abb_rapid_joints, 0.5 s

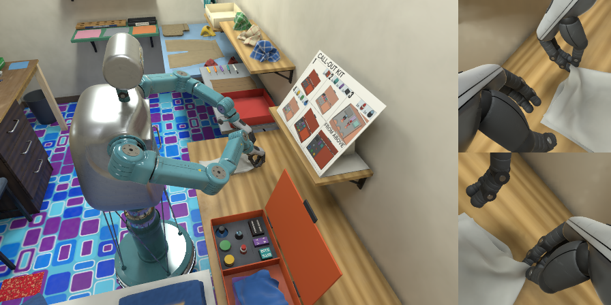R joints 70 7 -79 71 32 -70 63, 586 7 34, -5 0 -100, 99 9 -5, 0, tips 12 47 121, 23 53 125, 4 52 123. L joints 76 42 -87 91 67 -39 29, 563 132 61, -7 -19 -98, -88 47 -3, 44, tips 15 -17 124, 21 -76 125, 4 -76 125. Torso joints 295. Base. Camera 234 -949 1012, 17 73 -66, 97 -23 0
T_ROB_R: MoveAbsJ [70.1,7.2,-78.8,71.2,31.7,-69.9,62.6], vmax, fine, tool0;
T_ROB_R: g_MoveTo 0.0;
T_ROB_R: Set_thumb [12.2,46.6,121.0];
T_ROB_R: Set_index [23.0,53.5,124.8];
T_ROB_R: Set_middle [3.9,52.5,123.0];
T_ROB_L: MoveAbsJ [76.1,42.3,-86.5,90.9,66.6,-39.3,29.0], vmax, fine, tool0;
T_ROB_L: g_MoveTo 43.6;
T_ROB_L: Set_thumb [15.1,-17.4,124.0];
T_ROB_L: Set_index [20.8,-75.9,124.9];
T_ROB_L: Set_middle [3.7,-76.1,125.1];
Set_torso [295.2];
Set_base [0.0,0.0,0.0];

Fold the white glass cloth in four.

T_ROB_R: MoveAbsJ [72.0,9.7,-77.8,76.5,35.5,-69.7,55.9], vmax, fine, tool0;
T_ROB_R: Set_thumb [18.2,65.6,112.0];
T_ROB_R: Set_index [19.6,36.4,116.7];
T_ROB_R: Set_middle [4.9,46.6,121.2];
T_ROB_L: g_MoveTo 43.7;
T_ROB_L: Set_thumb [15.3,-17.2,124.0];
T_ROB_L: Set_index [20.8,-75.1,124.9];
T_ROB_L: Set_middle [3.8,-76.2,125.0];
Set_base [0.0,-0.1,0.0];
